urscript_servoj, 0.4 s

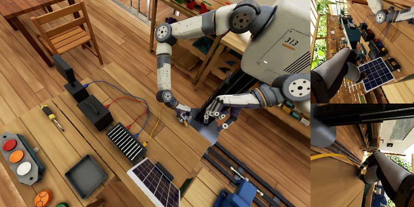R joints 9 59 -51 97 -63 54 16, 337 -200 13, 43 57 -70, -80 60 1, 4, tips 15 32 124, 16 60 125, 6 44 71, -10 41 64, -21 39 57. L joints 86 12 -83 115 46 -66 -4, 477 -140 372, 71 -1 -70, 9 99 9, 18, tips 15 -24 124, 15 -70 126, 7 -44 74, -10 -40 66, -21 -39 60. Torso joints 862. Base. Camera 737 -257 791, -45 -18 -87, -51 85 9
servoj([0.1619, 1.0346, -0.8926, 1.6907, -1.0970, 0.9487, 0.2820]) # right
rq_move(243) # right
set_thumb([0.015, 0.032, 0.124]) # right
set_index([0.016, 0.060, 0.125]) # right
set_middle([0.006, 0.044, 0.071]) # right
set_ring([-0.010, 0.041, 0.064]) # right
set_little([-0.021, 0.039, 0.057]) # right
servoj([1.4992, 0.2154, -1.4538, 2.0025, 0.7959, -1.1549, -0.0710]) # left
rq_move(207) # left
set_thumb([0.015, -0.024, 0.124]) # left
set_index([0.015, -0.070, 0.126]) # left
set_middle([0.007, -0.044, 0.074]) # left
set_ring([-0.010, -0.040, 0.066]) # left
set_little([-0.021, -0.039, 0.060]) # left
set_torso([0.862])
set_base([0.000, 0.000, 0.0000])

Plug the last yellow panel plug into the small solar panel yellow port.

servoj([0.1623, 1.0467, -0.8873, 1.7135, -1.0942, 0.9325, 0.3064]) # right
rq_move(255) # right
set_thumb([0.016, 0.050, 0.118]) # right
set_index([0.018, 0.044, 0.119]) # right
set_middle([0.006, 0.044, 0.067]) # right
set_ring([-0.010, 0.041, 0.059]) # right
set_little([-0.021, 0.040, 0.054]) # right
set_thumb([0.016, -0.023, 0.124]) # left
set_middle([0.006, -0.044, 0.073]) # left
set_ring([-0.010, -0.041, 0.066]) # left
